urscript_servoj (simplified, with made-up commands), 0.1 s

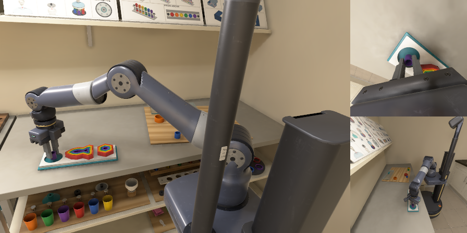R joints -54 68 36 0 75 5, 440 525 40, 1 0 -100, 75 -66 1, 21. Torso joints 514. Base. Camera -360 388 558, 82 -37 -44, -38 -92 7
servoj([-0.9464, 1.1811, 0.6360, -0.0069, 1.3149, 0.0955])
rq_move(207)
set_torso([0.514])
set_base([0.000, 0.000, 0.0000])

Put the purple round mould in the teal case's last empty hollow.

servoj([-0.9462, 1.1866, 0.6401, -0.0069, 1.3056, 0.0953])
rq_move(226)
